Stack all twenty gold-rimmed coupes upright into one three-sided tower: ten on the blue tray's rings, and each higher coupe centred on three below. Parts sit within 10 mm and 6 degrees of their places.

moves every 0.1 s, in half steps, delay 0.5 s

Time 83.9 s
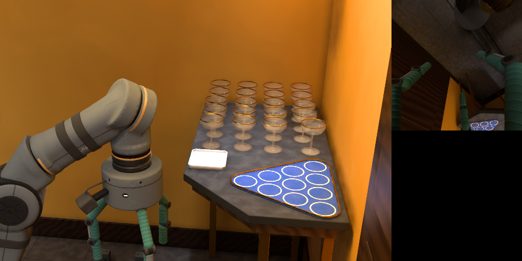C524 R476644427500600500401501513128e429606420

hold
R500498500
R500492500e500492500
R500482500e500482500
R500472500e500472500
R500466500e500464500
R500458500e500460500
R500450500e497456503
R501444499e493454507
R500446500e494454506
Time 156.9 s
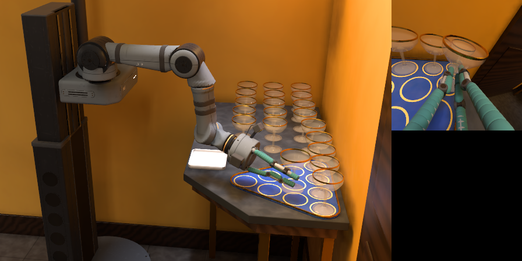C524 R573680569583528452496417445015e495603609

R504528499
R500524500
R500516503
R499510501
R500506500
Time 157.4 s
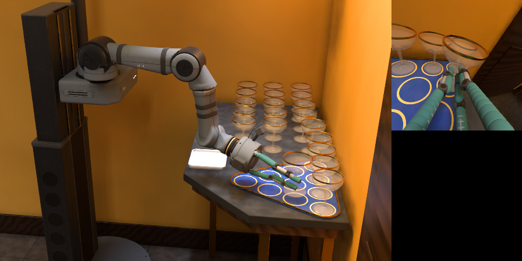C524 R575684568583528452496417445015e496609608

R499502499
hold
hold
R499502499500500500510
hold
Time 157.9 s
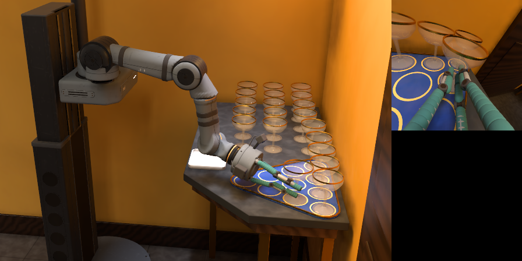C524 R576689568584527452496417445015e497613608

hold
hold
hold
hold
R486496508
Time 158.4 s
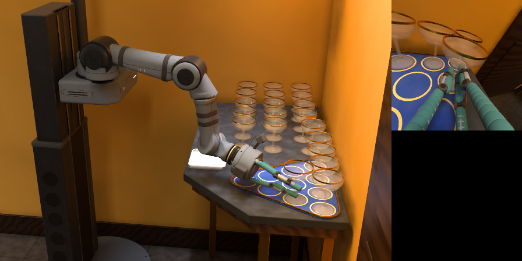C524 R575689568583528452496417445020e497613608

R469492520
R446486531
R432482542500496500500
R425482558500490500500
R428484572499482499500
R436486583499472499500
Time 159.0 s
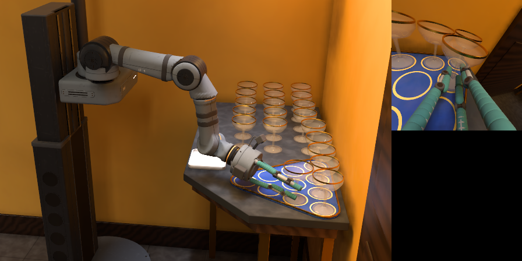C524 R573689569583528452496417445025e496611609

R445490589500464500500
R452492590501462499500
R456492589501462499500
R459494589500460500500
R462494586500460500500
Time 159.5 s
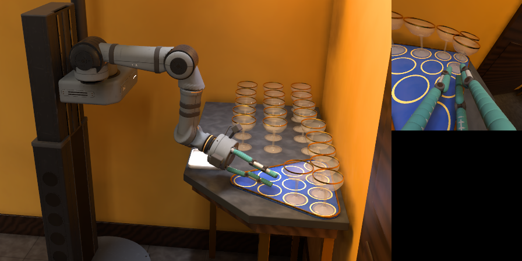C524 R555684584588528461502417445025e488605614

R462494586501460499500
R462494586501460499500
R460494585500460500500
R460494585500460500500
R462494583501462499500
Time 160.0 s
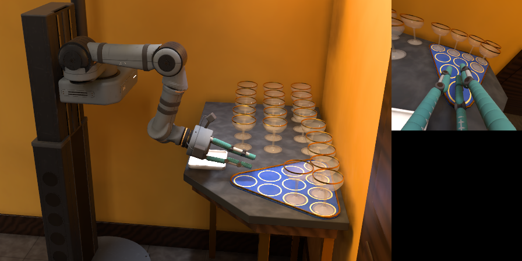C524 R542682608596528493520417449025e480603611

R463494579501464499500
R467496569500468500500
R475496557500472500500
R482498541500480500500
R487498527500486500500
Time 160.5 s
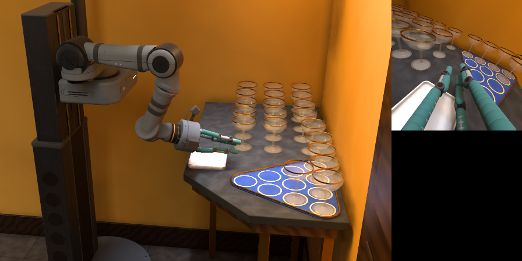C524 R532680630593528526537417458025e479603607

R492498514
hold
R501500501
hold
hold
